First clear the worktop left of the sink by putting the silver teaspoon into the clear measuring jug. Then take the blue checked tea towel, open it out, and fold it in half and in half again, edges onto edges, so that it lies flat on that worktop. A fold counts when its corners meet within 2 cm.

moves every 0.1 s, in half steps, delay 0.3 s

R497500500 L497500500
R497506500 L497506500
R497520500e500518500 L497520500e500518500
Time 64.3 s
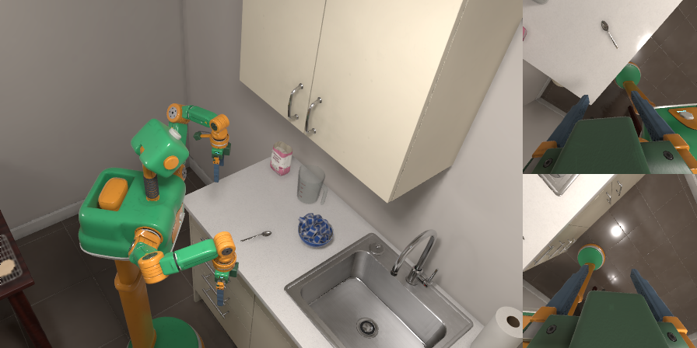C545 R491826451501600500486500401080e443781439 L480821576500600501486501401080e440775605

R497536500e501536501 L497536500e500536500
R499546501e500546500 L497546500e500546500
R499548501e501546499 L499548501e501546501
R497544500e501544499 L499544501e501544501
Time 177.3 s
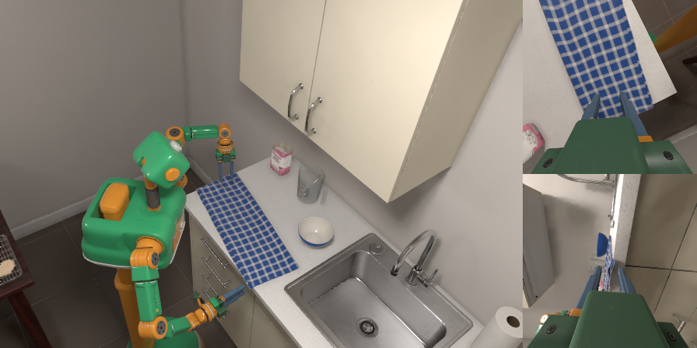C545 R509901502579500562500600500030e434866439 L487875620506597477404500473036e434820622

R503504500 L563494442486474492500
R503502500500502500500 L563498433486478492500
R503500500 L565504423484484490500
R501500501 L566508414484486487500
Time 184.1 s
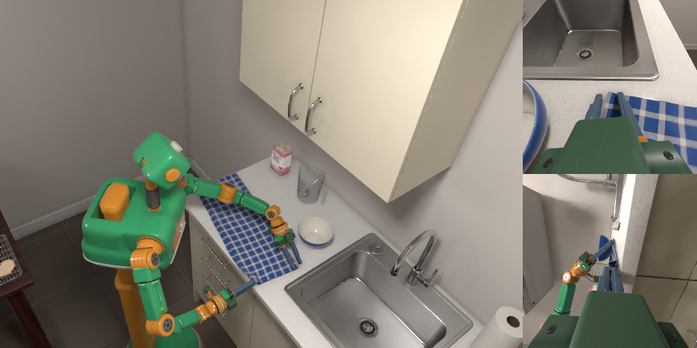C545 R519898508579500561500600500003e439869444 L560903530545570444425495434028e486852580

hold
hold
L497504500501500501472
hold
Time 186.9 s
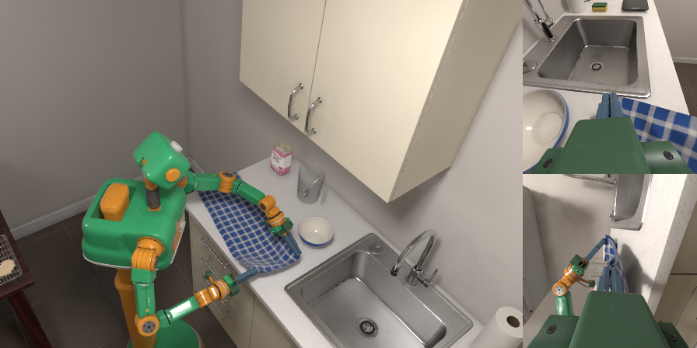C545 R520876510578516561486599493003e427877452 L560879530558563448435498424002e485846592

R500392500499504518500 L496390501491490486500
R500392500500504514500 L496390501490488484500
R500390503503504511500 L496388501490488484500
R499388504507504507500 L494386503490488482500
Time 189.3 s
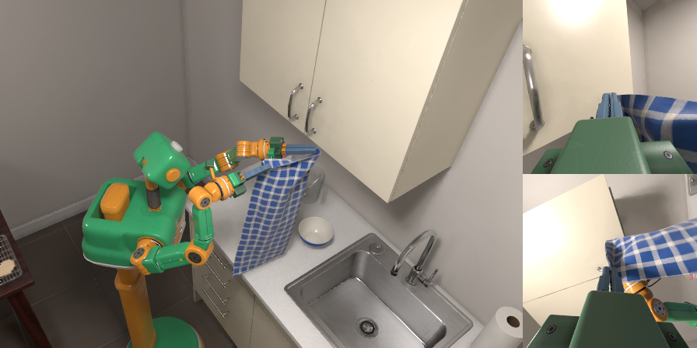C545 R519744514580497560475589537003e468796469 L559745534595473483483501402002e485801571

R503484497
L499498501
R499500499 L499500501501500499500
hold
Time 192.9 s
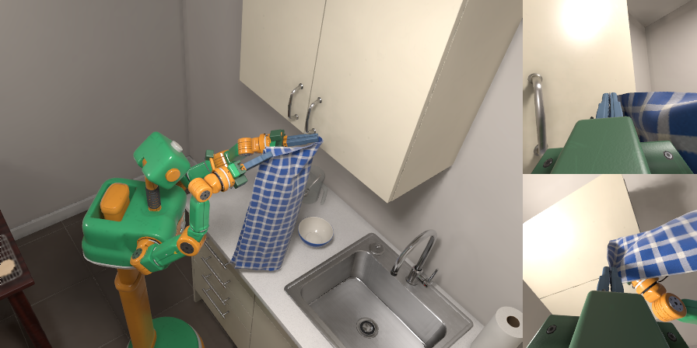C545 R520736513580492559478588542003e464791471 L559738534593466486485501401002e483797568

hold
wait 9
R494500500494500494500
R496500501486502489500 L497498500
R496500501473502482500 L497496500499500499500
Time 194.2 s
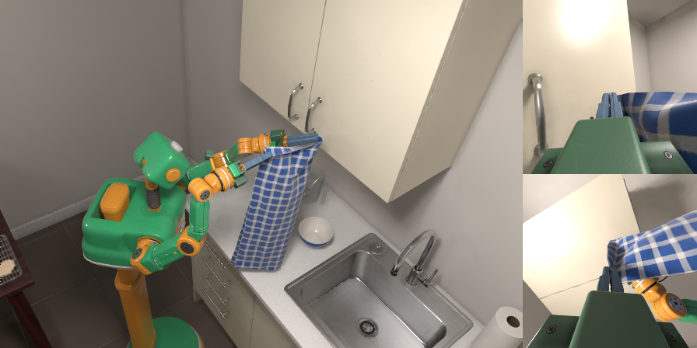C545 R520736513580492559478588542003e464791471 L559738534593466486485501401002e483797568

R496500501463502475500 L497496503
R494500500456502470500 L497496503
R496500501455504469500 L497496503
R496500501452504469500 L497496503500500497500
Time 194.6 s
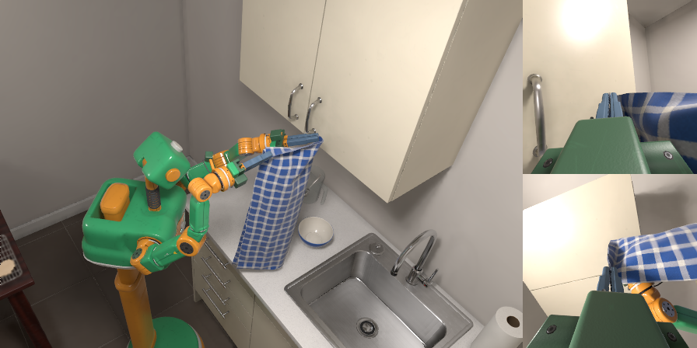C545 R520736514580492560490596526003e464791471 L559737534593465486485500401002e483797567

R496500501452504469500 L497496503
R496500501453502468500 L497496503
R496502501453502468500 L497494503499500499500
R494502500453504468500 L497494503
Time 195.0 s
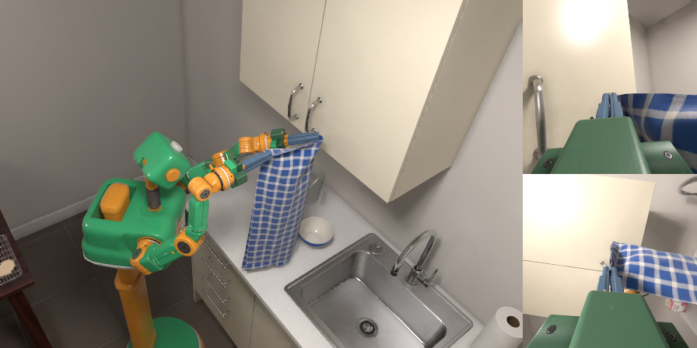C545 R519736514580494560513599492003e462789470 L560736535592464486485500401002e483797567

R494500500453504470500 L497496503500500497500
R494500503455504472500 L496496501500500497500
R496500504457502472500 L497496503
R496500501469502477500 L497496503499500499500
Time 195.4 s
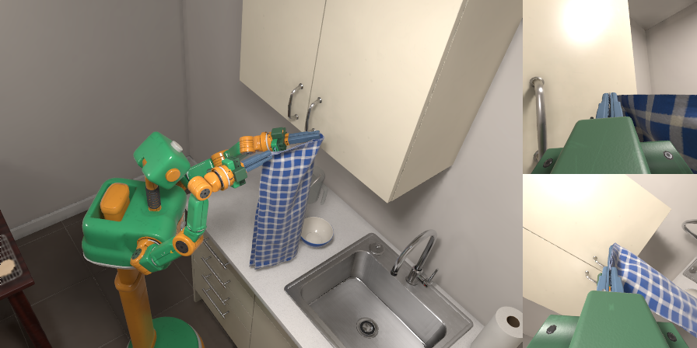C545 R519736514580496560535585460003e461788470 L560735535592464486485500401002e483797567

R496502499479502485500
hold
R497500500
hold
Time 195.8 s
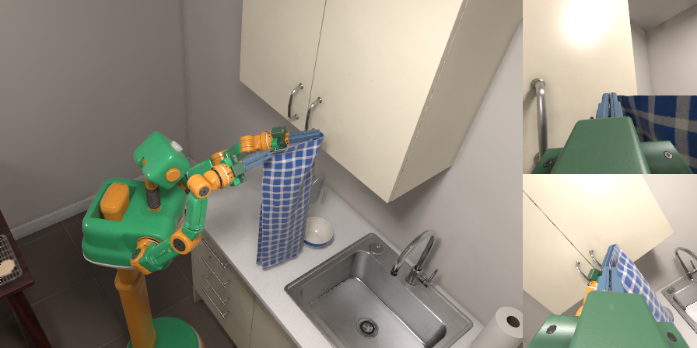C545 R519736514581496559546566441003e460788470 L560735536592463486485500401002e482797567

hold
R496500501499500499500
hold
hold
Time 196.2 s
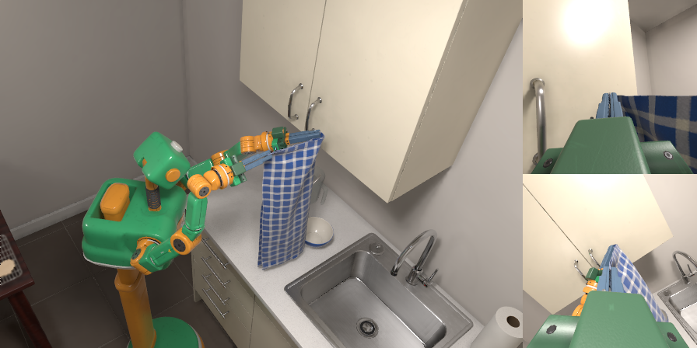C545 R519736514581497559547565440003e460788470 L560735536592463486485500401002e482797567

hold
R496500499
hold
hold
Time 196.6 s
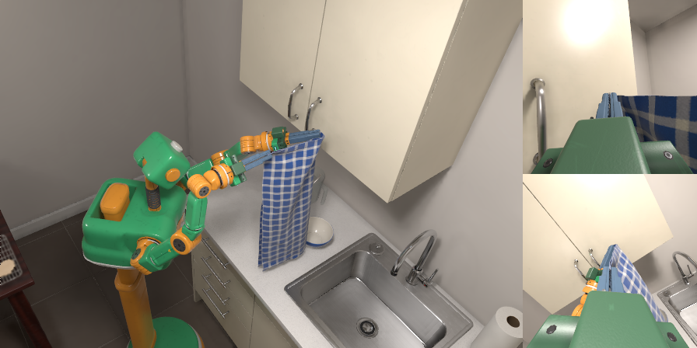C545 R519736514581497559547564439003e460788470 L560735536592463486485500401002e482797567

hold
hold
hold
hold
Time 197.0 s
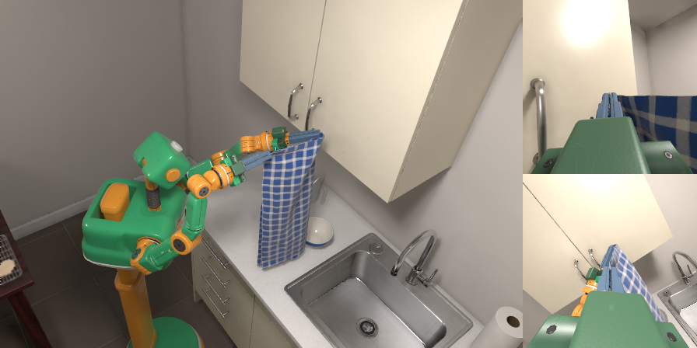C545 R519736514581497559547564440003e460788470 L560735536592463486485500401002e482797567

hold
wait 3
R497502500e507506507 L496504499
R497506497 L496510499
R497510497 L499516499501502501500
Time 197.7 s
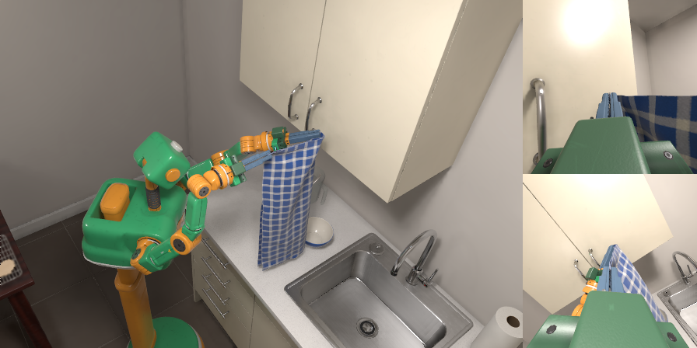C545 R519736514581497559547564440003e460788470 L560735536592463486485500401002e482797567

R499512496 L500520497500502503500
R499510499 L499516496500502503500
R499508499 L497512497
R496504499
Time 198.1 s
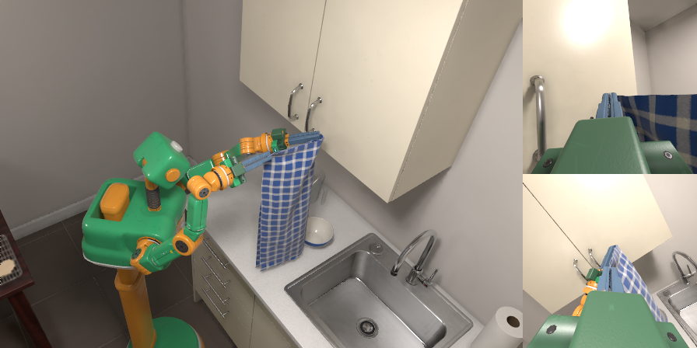C545 R519738514581496559547564440003e462790469 L560737535592463485484500401002e484799568

hold
hold
hold
hold
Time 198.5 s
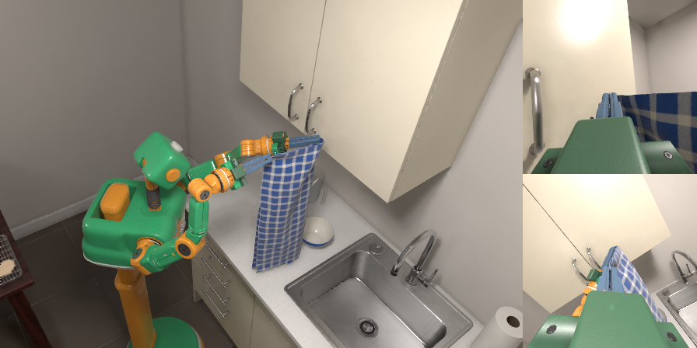C545 R520739513580497559547564440003e463791468 L561739535592464485484500401002e485800569

hold
hold
hold
hold
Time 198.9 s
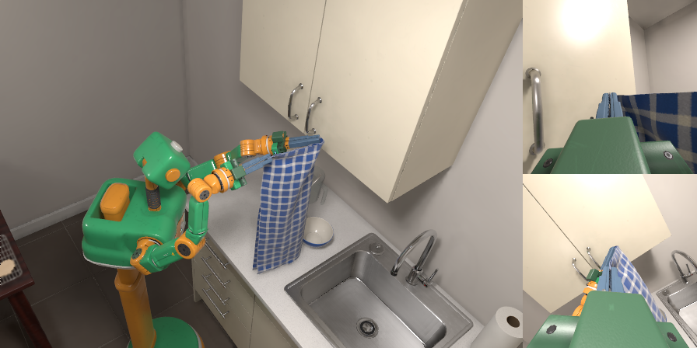C545 R520739513580497559547564440003e463791468 L561739535592464485484500401002e485800569

hold
hold
R490504510499500501500 L490504510500500503500
R485510524 L483510526500500506500
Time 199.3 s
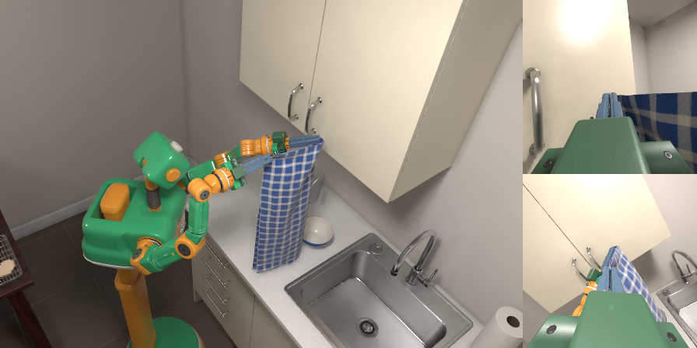C545 R520739513580497559547564440003e463791468 L561739535592464485484500401002e485800569

R473518550497496503500 L473518550501500510500
R465526569496492507500 L465528569501500513500e496514569
R458534585494488509500 L459538584503500514500
R455540591496484507500 L458544588503500517500
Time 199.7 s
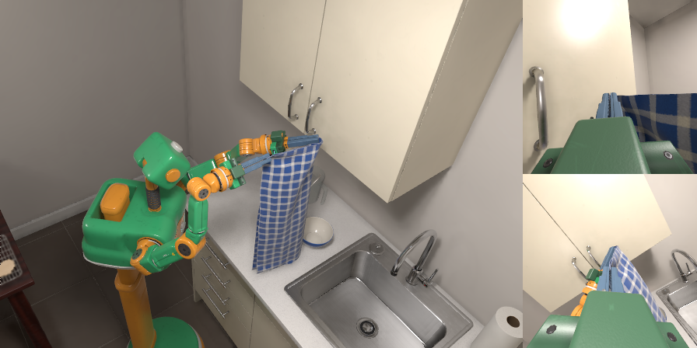C545 R518741516581498559547564439003e464792470 L559741538593467484483500401002e485801575

R456548586496480507500 L459550586503500520500
R459554581496478510500 L461558582503500520500
R463562576496478513500 L463564576504498521500
R463570574494478514500e523532531 L466572574504498524500
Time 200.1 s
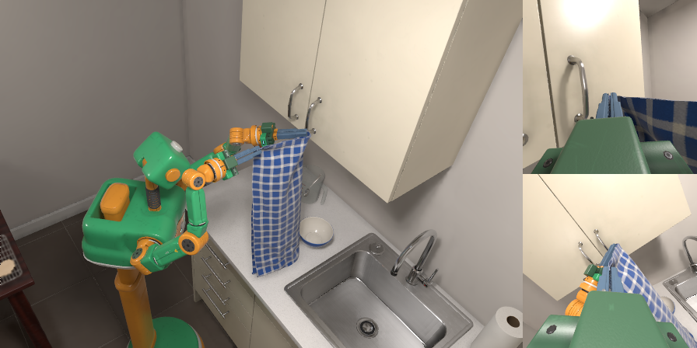C545 R510749534575504566548565441003e467794475 L550749555596477483483500401002e482806592

R465578569494478514500e526540531 L468582569504498527500
R468584567494478517500 L471588567504498527500
R469588565494478517500 L471592564504498530500
R469588562493478516500e518542513 L472594562504498530500
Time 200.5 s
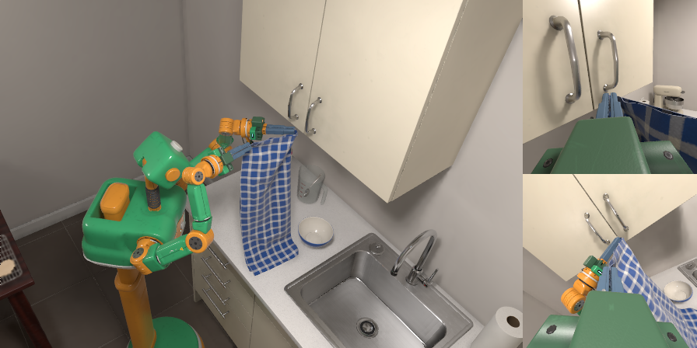C545 R502763551563512576551567447003e472801480 L543763572598492484483500401002e475813605

R468588561493476516500e516540510 L471594564504498530500
R466590562493476516500e511534508 L471594564504498530500
R466590565492478517500e507526510 L469592562504500530500
R468590564490478516500e504520513 L469592562504500530500
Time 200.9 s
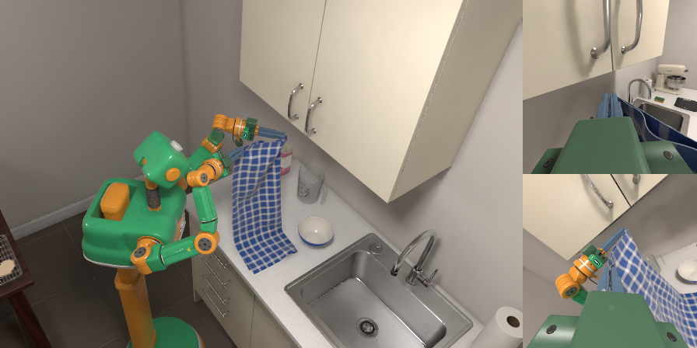C545 R496781565549522584551571452003e476810484 L537783586598512485485500401002e464821616

R465590564489476517500e503516514 L469592565504500530500
R466590562489476517500e500512517 L469592565506498528500
R468586558492480517500e499508521 L469588559504500527500
R470580552492484517500e496508527 L470584555506500525500
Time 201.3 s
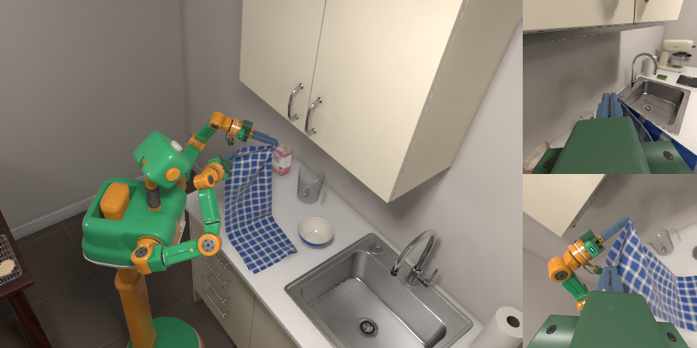C545 R490801579532532589550575456003e477815486 L531803600594532485485499401002e446824622

R475570543492490514500e494502528 L475572545504502521500
R482560533492494511500e493500527 L480560534503502517500
R486542520493498510500e494500520 L486542523503502511500
R490524510496500507500e496500513 L490526513503502508500
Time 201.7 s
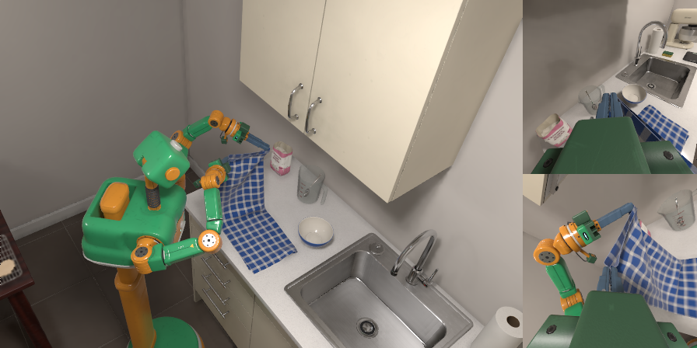C545 R484819592515541590546578457003e477817491 L525821612586549486484500401002e434825623

R494510503e496494510 L493512504
Re497496506
R499500496
hold
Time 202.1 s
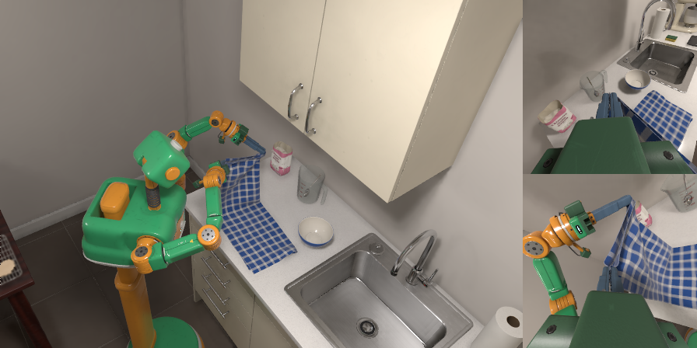C545 R481827596511545588541579454003e476816494 L523829617582556484482499402002e432825623

hold
hold
L500498497
hold
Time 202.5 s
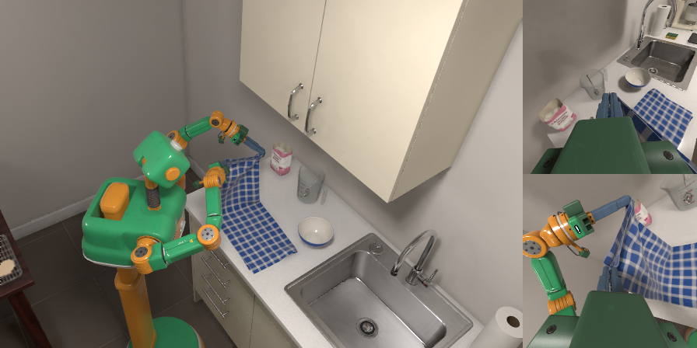C545 R482827596511545588541579454003e476816494 L523829617581556485482500402002e432825623

R499498496 L499498496
hold
hold
hold
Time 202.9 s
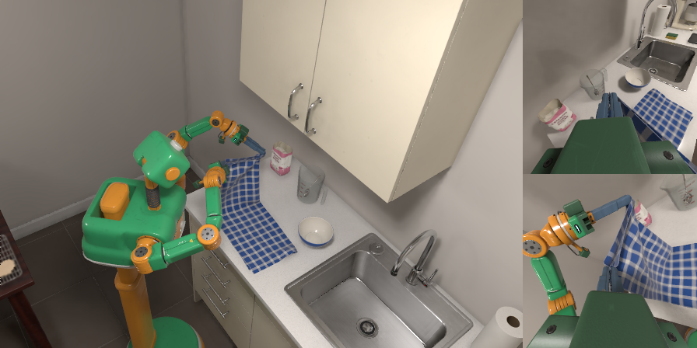C545 R482827596511545588542579454003e476816493 L523829617581556485482500402002e432825623

hold
hold
hold
hold
hold
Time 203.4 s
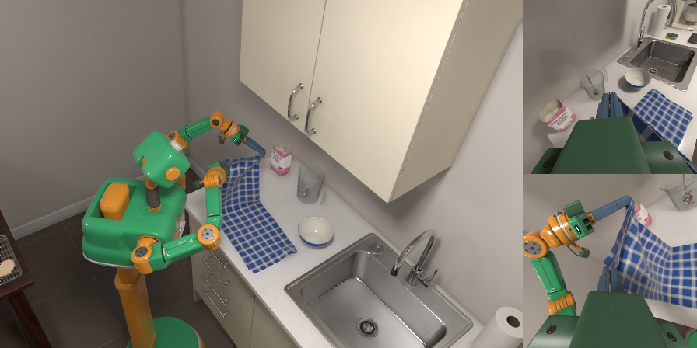C545 R482827596511545588541579454003e476816493 L523829617581556485482500402002e432825623

R496486496504500499500 L497484497500500497500
R496468496507498496500 L497466497500498492500
R497444497514494491500 L497442497499498484500
R496424499520492489500 L497422497497498480500
R497412497521492487500e493472493 L497410497494496477500
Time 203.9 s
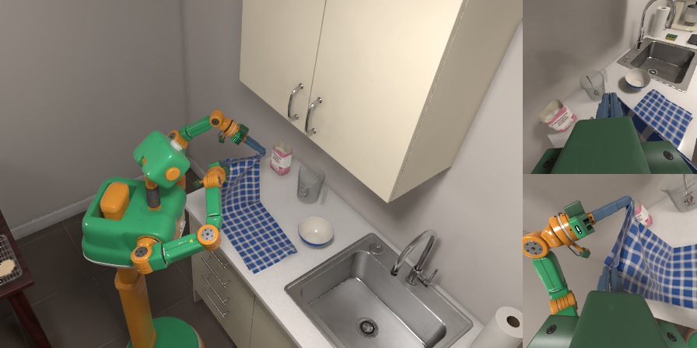C545 R482824596512543589543579456003e476815493 L523826617583554485482500402002e433825623

R497410497523494486500e493474499 L497410497496496476500
R497416497520494486500e493484501 L497416497497498477500
R497428497517494486500e493484504 L499426499497498480500
R497436497516494487500e492480500 L499434499497498480500
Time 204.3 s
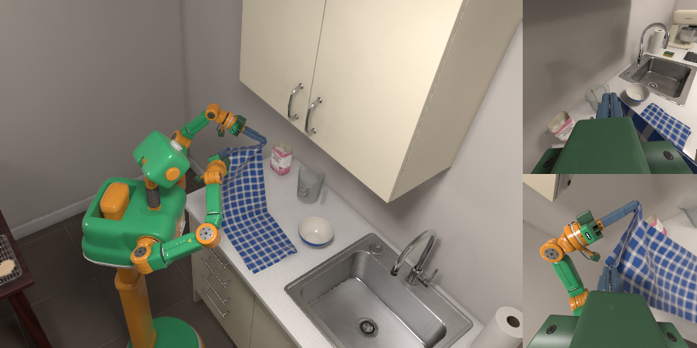C545 R482807596510530595552580470003e475811491 L523809617590541486484500401002e437824623

R497440497516494487500 L499438499497500480500
R497442497514494486500 L497442497497500483500
R496448499513496487500 L497446497499498484500
R494460497510496493500e492488506 L497458497499498487500
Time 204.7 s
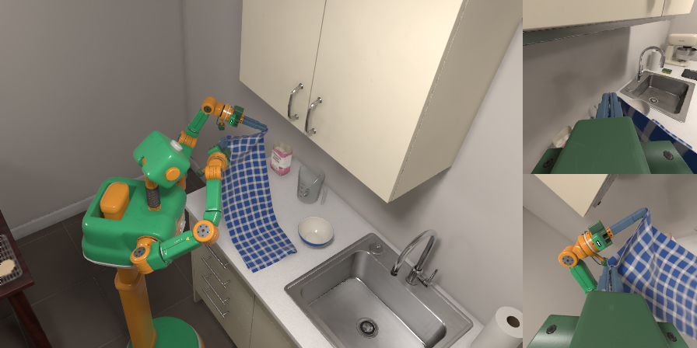C545 R482793596508518598560577481003e473807492 L523795617595528485485500401002e444824623

R494474497507498496500e493488501 L497470497500500492500
R496486496504498496500 L497484497
L497494497
hold
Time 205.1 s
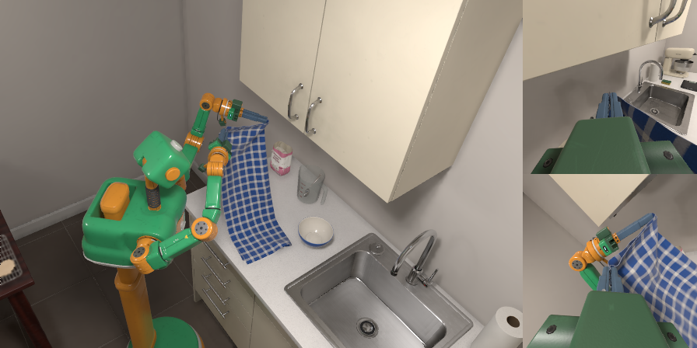C545 R482784596506511599565575488003e472805492 L523786617597520485485500401002e452823621

L497498497499500499500
hold
hold
hold
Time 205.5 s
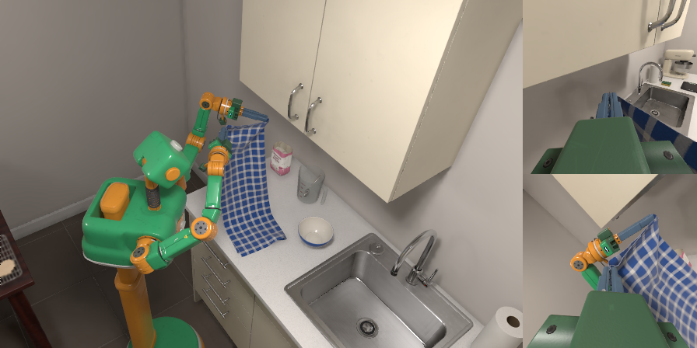C545 R482783596506510599566574488003e472805493 L523786617597519485485500401002e452823621

hold
hold
hold
hold
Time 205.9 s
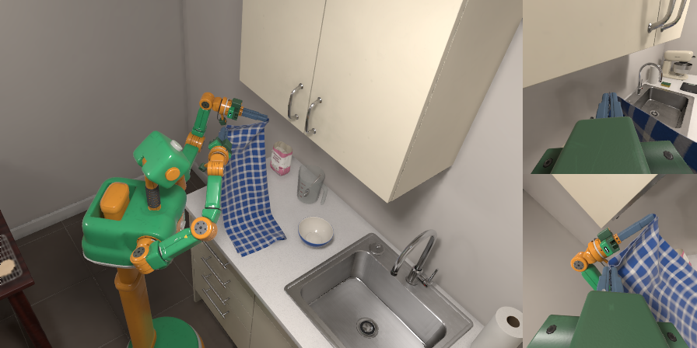C545 R482783596506511599566574488003e472805492 L523786617597519485485499401002e452823621

hold
hold
hold
R499490484501504499500 L500490486500500497500
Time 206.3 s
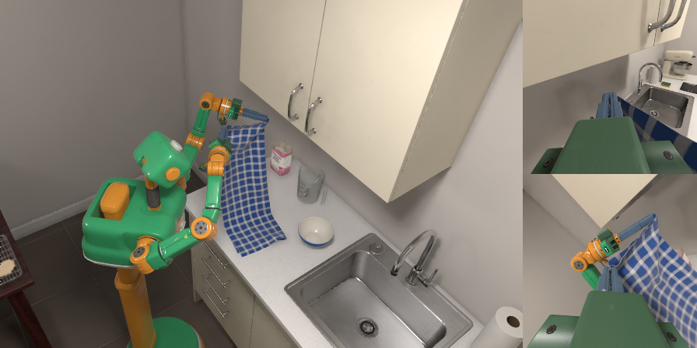C545 R482783596506511599566574488003e472805493 L523786617597519485485499401002e452823621

R503480469500510497500 L504478470500500494500
R508464446501518496500 L511460446500500489500e527490490
R512450428503524494500 L515446428499500484500
R517442415503528492500 L517438415499500482500
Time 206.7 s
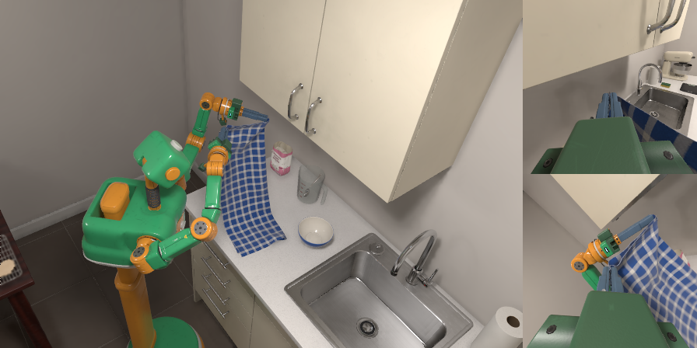C545 R482782594509511599566573486003e472803490 L524784615597517485485499401002e454822620

R520440412503528492500 L517436412497500480500
R522438415503528494500 L520436415497500480500
R525438418503530494500 L525438418497502480500
R528440418501530493500 L528438421496502479500
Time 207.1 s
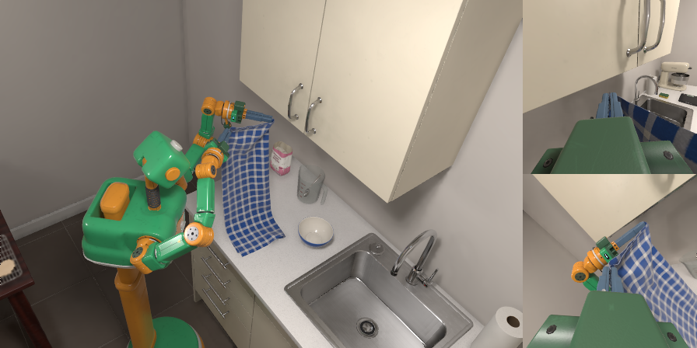C545 R487770577528508596566571474003e468795477 L528772599599506486486500401002e463818616

R531440418501530493500 L529436419496500479500
R534440418501528496500 L531436418499500479500
R534438418501528496500 L529436419499502479500
R529436425503526492500 L529434428496502479500
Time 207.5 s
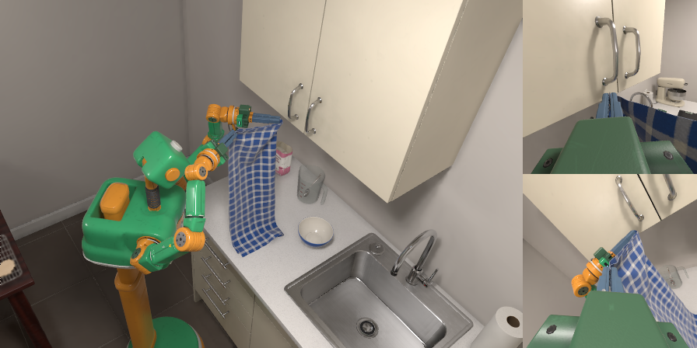C545 R493758560548506588562568461003e461789469 L535759582599492486486499401002e473811606

R529436433503524492500 L528434435496502479500
R531442438503520492500 L530442439497502480500
R532454436503518492500 L532452439497504483500
R538472431504518493500 L538470433497504486500
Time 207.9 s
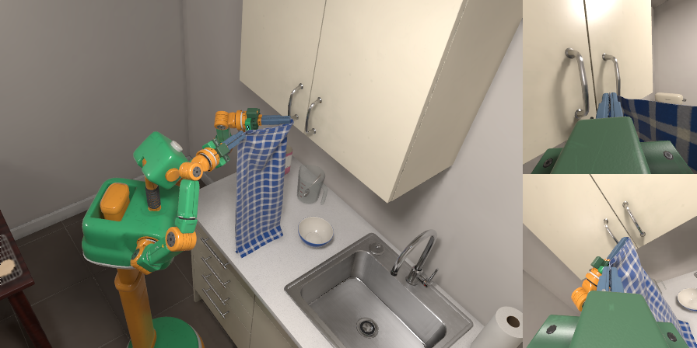C545 R501744545563502577557566451003e455784469 L542745566596478485484499401002e480805594

R542486423504516496500 L541486425499504487500
R542496418503516497500 L542496421499506490500
R542502418501516499500 L544500419499506490500
R539502424501514499500 L541502425499506490500
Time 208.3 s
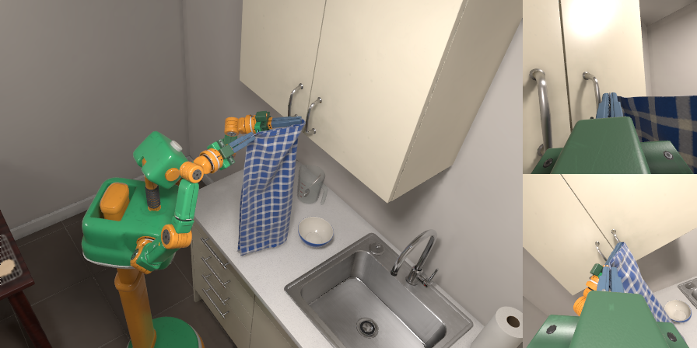C545 R509737531572497569554564446003e454784467 L550738552593467483482499402002e484802583

R535502431501512499500 L537504432499504490500
R524500448500510497500 L528504452499504493500
R514500466500508497500 L518504470
R506500486 L508502489
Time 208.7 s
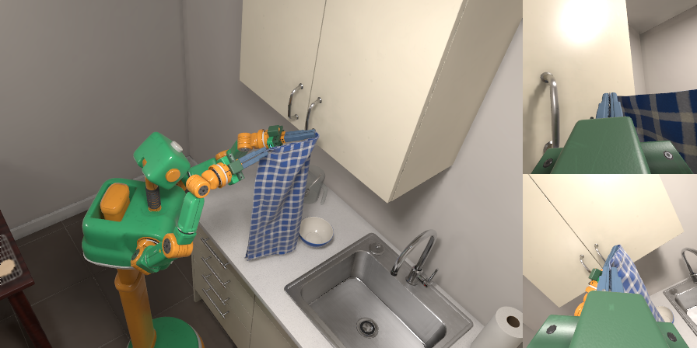C545 R518737514578496562550565442003e455786462 L559738535590461480478500403002e486802571

hold
hold
L496502504
hold
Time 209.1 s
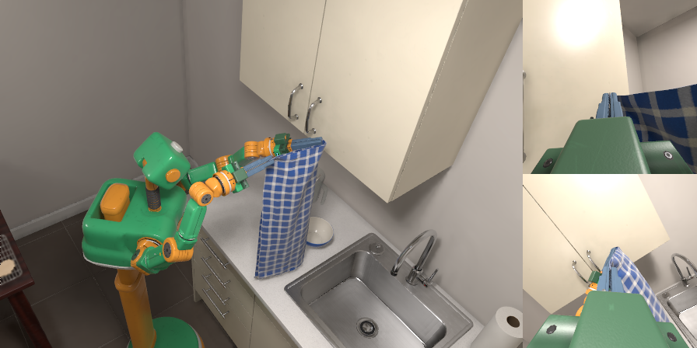C545 R521737509580495560549564440003e455787460 L562738531589459479477500403002e486802566

hold
hold
hold
R494500503 L494500503
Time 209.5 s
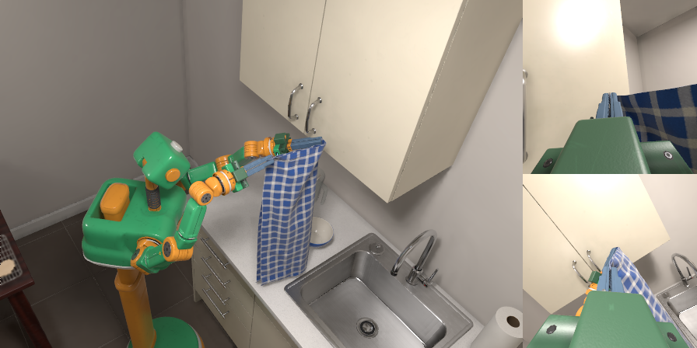C545 R521737510580495560549564440003e455787460 L562738531589460479477500403002e486802567

R496500504 L494500506
L496500504
hold
hold
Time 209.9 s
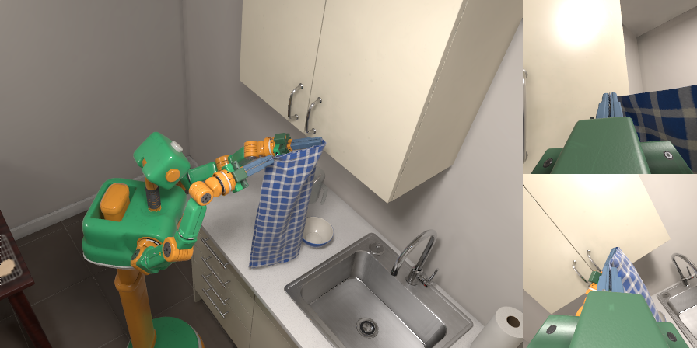C545 R521737510580495560549564441003e455787460 L562738531589460479477500403002e486802567

hold
hold
hold
R496500501
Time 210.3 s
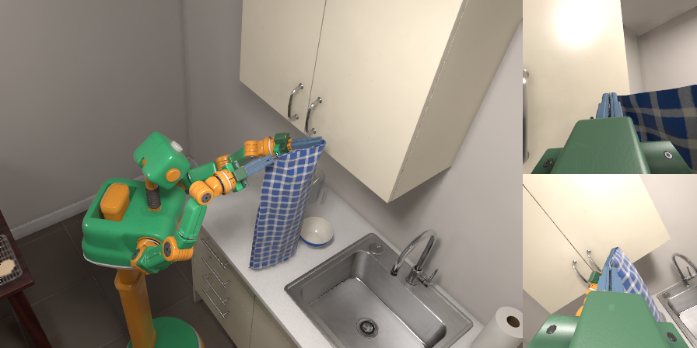C545 R521737510580495560549564441003e455787460 L562738532589460479477500403002e486802567

hold
hold
hold
hold
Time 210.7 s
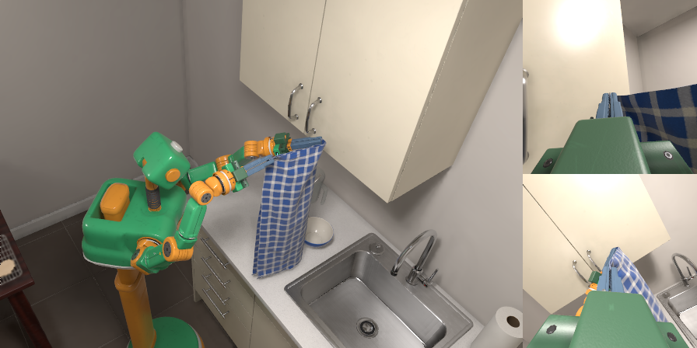C545 R521737510580495560549564441003e455787460 L562738532589460479477500403002e486802567

hold
hold
hold
hold
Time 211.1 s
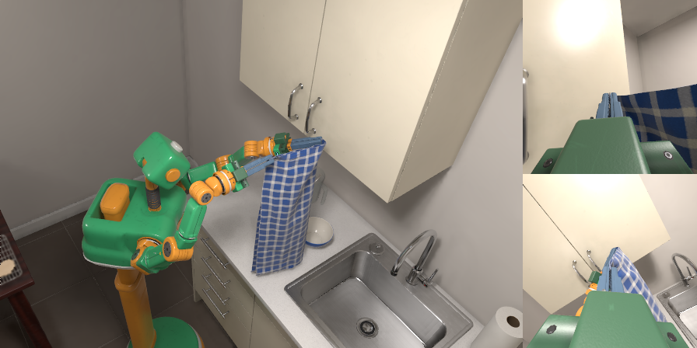C545 R521737510580495560549564441003e455787460 L562738532589460479477500403002e486802567

hold
hold
hold
hold
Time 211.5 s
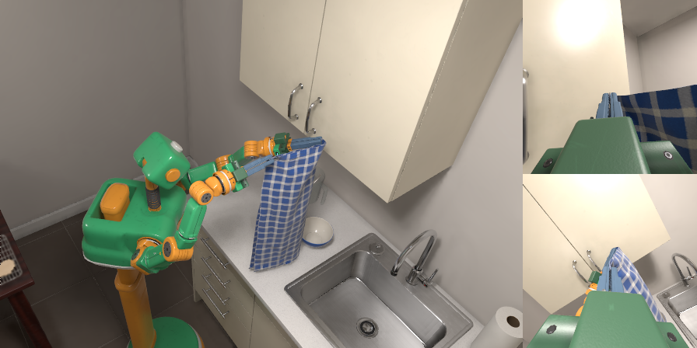C545 R521737510580495560549564441003e455787460 L562738532589460479477500403002e486802567

hold
hold
hold
hold
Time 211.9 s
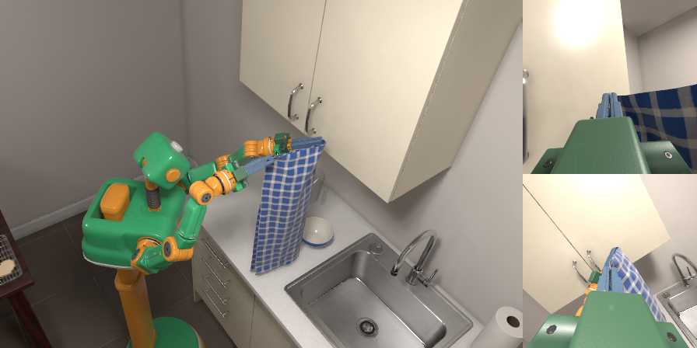C545 R521737510580495560549564441003e455787460 L562738532589460479477500403002e486802567

hold
hold
hold
hold
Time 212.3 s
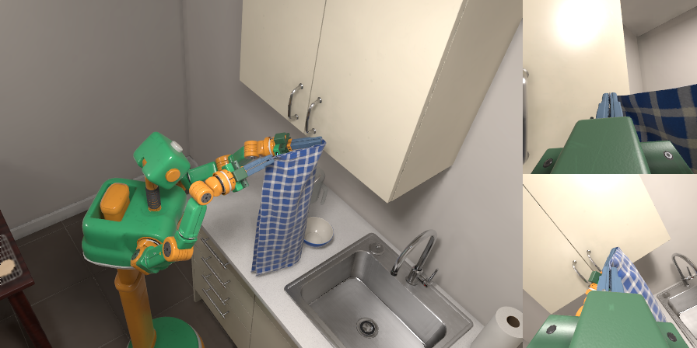C545 R521737510580495560549564441003e455787460 L562738532589460479477500403002e486802567

hold
hold
hold
hold
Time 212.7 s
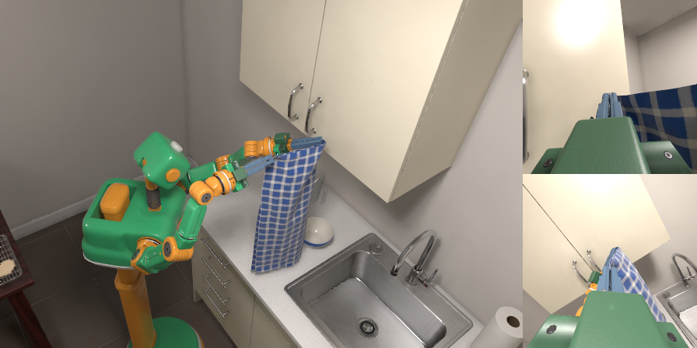C545 R521737510580495560549564441003e455787460 L562738532589460479477500403002e486802567

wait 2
R493504507499500501500 L493504507
R487510516 L489510514500498503500
R480514531499500501500 L483514528501496507500
R476516541497500503500 L478516540503496511500e499502538
